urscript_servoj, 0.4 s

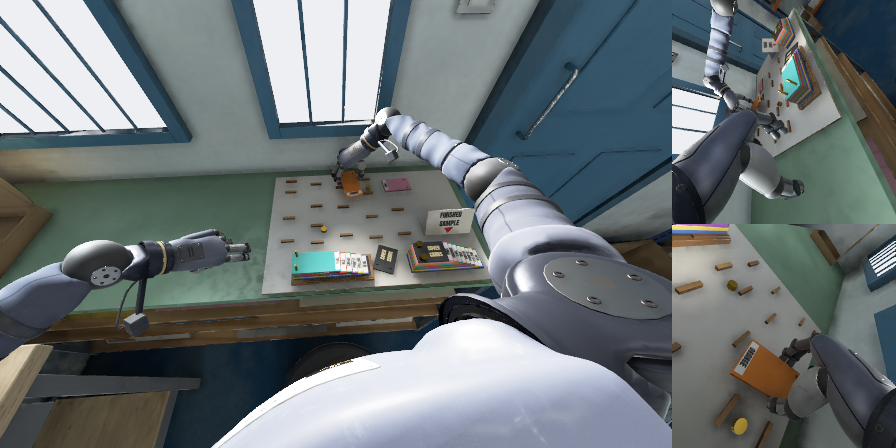R joints 60 43 -61 61 101 -70 -76, 621 -290 57, 10 -4 -99, 17 99 -2, 52, tips 15 13 124, 24 79 126, 7 80 125, -10 41 57, -22 41 52. L joints 60 62 -77 124 81 -40 -46, 437 119 109, 38 -11 -92, 10 99 -8, 72, tips 15 -3 124, 24 -90 125, 6 -90 126, -10 -40 66, -21 -39 60. Torso joints 696. Base. Head -23 55. Camera 117 -29 597, 53 -22 -82, -39 -92 0
servoj([1.0539, 0.7558, -1.0574, 1.0643, 1.7563, -1.2159, -1.3333]) # right
rq_move(118) # right
set_thumb([0.015, 0.013, 0.124]) # right
set_index([0.024, 0.079, 0.126]) # right
set_middle([0.007, 0.080, 0.125]) # right
set_ring([-0.010, 0.041, 0.057]) # right
set_little([-0.022, 0.041, 0.052]) # right
servoj([1.0448, 1.0735, -1.3480, 2.1624, 1.4078, -0.7055, -0.8021]) # left
rq_move(65) # left
set_thumb([0.015, -0.003, 0.124]) # left
set_index([0.024, -0.090, 0.125]) # left
set_middle([0.006, -0.090, 0.126]) # left
set_ring([-0.010, -0.040, 0.066]) # left
set_little([-0.021, -0.039, 0.060]) # left
set_torso([0.696])
set_base([0.000, 0.000, 0.0000])
set_head([-0.3992, 0.9579])

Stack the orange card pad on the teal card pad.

servoj([1.0761, 0.7677, -1.1232, 1.3584, 1.7808, -1.3999, -1.3944]) # right
rq_move(157) # right
set_thumb([0.018, 0.050, 0.115]) # right
set_index([0.022, 0.060, 0.122]) # right
set_middle([0.006, 0.061, 0.120]) # right
set_ring([-0.010, 0.043, 0.056]) # right
set_little([-0.021, 0.041, 0.051]) # right
servoj([1.0425, 1.0733, -1.3492, 2.1612, 1.4061, -0.7032, -0.8035]) # left
set_middle([0.006, -0.090, 0.125]) # left
set_torso([0.697])
set_base([0.000, 0.000, -0.0005])
